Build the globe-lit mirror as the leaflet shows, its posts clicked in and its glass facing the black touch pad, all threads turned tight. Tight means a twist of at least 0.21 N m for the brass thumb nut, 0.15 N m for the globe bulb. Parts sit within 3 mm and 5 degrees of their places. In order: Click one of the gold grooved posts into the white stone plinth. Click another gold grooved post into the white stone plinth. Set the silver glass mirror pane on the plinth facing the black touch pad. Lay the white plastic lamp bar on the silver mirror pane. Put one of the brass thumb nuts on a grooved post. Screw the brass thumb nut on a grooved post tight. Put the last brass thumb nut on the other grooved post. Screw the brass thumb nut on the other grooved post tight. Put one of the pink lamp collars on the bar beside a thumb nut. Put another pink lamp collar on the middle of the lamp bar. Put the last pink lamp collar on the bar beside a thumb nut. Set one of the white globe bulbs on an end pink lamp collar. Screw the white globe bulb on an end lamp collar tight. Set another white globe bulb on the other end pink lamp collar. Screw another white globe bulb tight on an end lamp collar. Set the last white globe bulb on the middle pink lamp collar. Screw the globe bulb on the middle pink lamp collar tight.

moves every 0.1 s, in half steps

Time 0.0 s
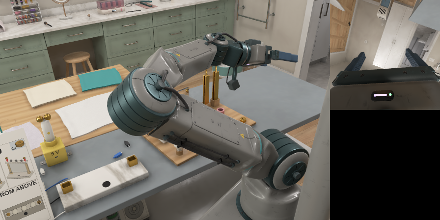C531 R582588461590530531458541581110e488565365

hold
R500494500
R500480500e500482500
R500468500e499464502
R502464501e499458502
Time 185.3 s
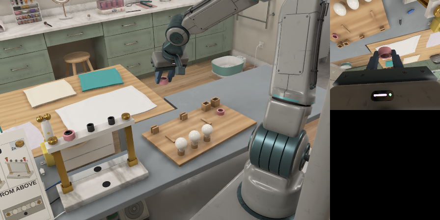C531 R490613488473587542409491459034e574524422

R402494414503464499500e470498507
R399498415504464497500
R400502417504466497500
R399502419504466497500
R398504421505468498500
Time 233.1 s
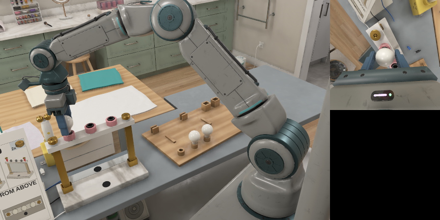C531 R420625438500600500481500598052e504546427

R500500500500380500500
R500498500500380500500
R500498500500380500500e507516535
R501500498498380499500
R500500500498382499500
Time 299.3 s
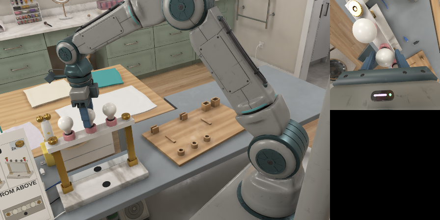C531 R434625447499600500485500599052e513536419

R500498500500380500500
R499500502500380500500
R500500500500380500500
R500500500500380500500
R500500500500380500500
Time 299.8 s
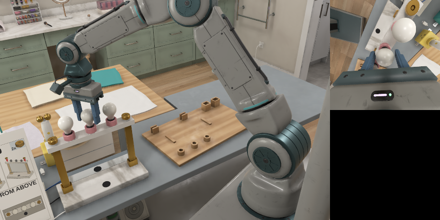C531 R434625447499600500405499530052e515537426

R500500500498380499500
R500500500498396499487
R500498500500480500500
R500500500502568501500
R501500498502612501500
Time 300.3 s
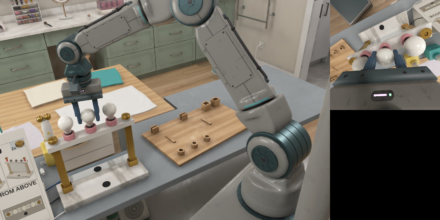C531 R434625447499600500401499490043e516538429

R502502501500622500500
R500504500500622500500
R500506500500620500500
R502506501500620500500
R502506501500614500500
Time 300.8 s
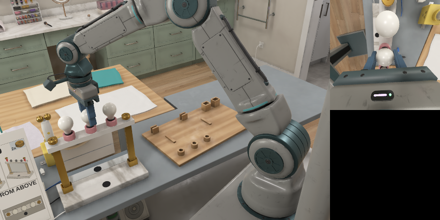C531 R434625447499600500447500585043e513536422

R502506501500588500500
R502504501501558498500
R502504501501542498500
R502504501500540500500
R502504501500540500500
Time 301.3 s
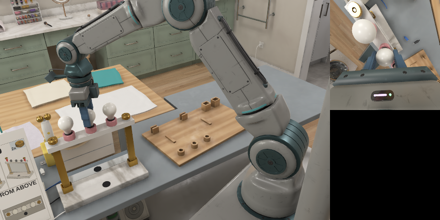C531 R434625447499600500503500600043e512536418

R501504503501544498500
R502504501501572498500
R502506501502602501500
R502506501503618499500
R502506501501620498500
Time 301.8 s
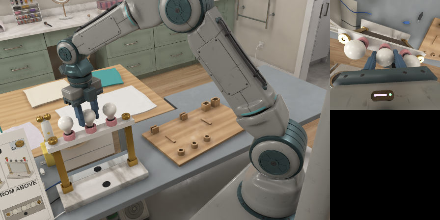C531 R434625447499600500571501571043e510535413

R501504503501620498500
R502504501501620498500
R502504501501620498500
R502504501500622500500
R500500500500470500500
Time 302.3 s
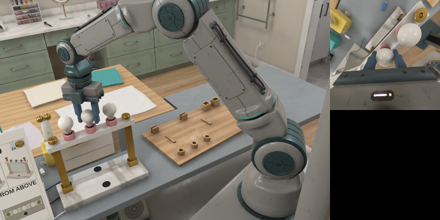C531 R434625447499600500595501468044e507536407

hold
hold
hold
hold
R500502500500510500505
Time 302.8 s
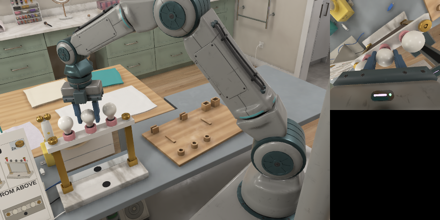C531 R434625447499600500600501503043e508536409

R500502500500522500500
R500504500500528500500
R500504500500528500500
R500504500500528500500
R499504502500526500500
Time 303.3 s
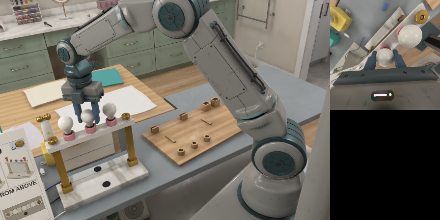C531 R434625447499600500598501481043e507536408

R500504500500518500500
hold
hold
R500500500500500500500
hold
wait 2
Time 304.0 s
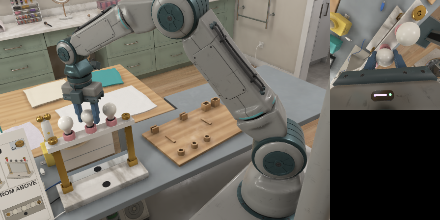C531 R434625447499600500597501474043e507536407

R500500500500500500510
hold
R500500500500498500500
R500504500500474500500
R502510501500442500500
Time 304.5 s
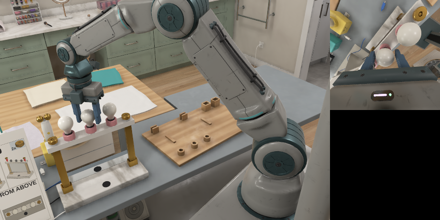C531 R434626447499600500598501481053e507536408

R502514501500420500500
R502516501500412500500
R500522500500426500500
R500530500500448500500
R500528500500472500500
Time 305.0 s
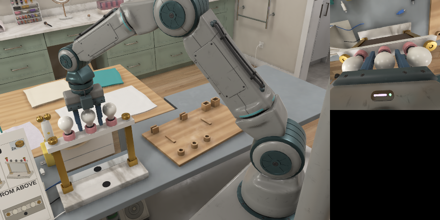C531 R434631447499600500589501546053e508537412

R500520500
R500512500
R500508500
R500508500500500500500
hold
R500490500
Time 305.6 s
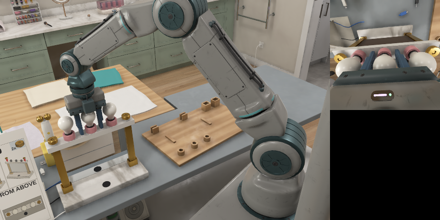C531 R434634447499600500587501550053e507537413

R500468500
R500466500
R503482499
hold
hold
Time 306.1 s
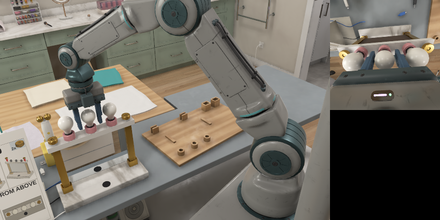C531 R434629447499600500587501550053e509536412

R500472500
R499442502
R499420502
R503412499
R511404496
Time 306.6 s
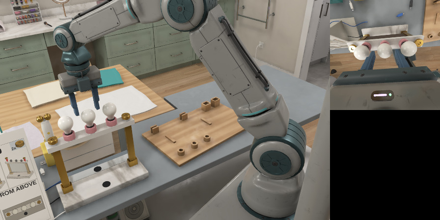C531 R434613447499600500587501550053e513533411

R522400491
R537402483
R548410479
R543430481
R530452488
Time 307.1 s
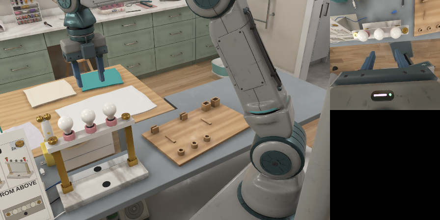C531 R444589443498600500587501550053e524526405

R514476494
hold
hold
hold
hold
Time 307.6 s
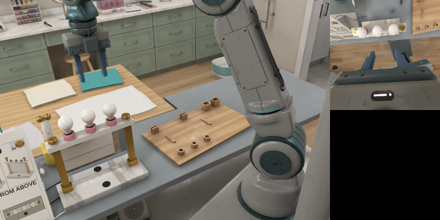C531 R446586442499600500587501550053e526525404

hold
hold
hold
hold
hold
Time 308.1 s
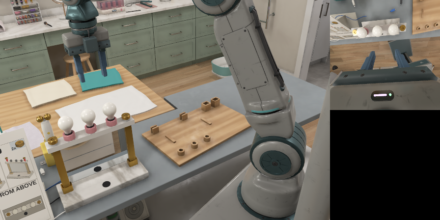C531 R446586442499600500587501550053e526525404

done
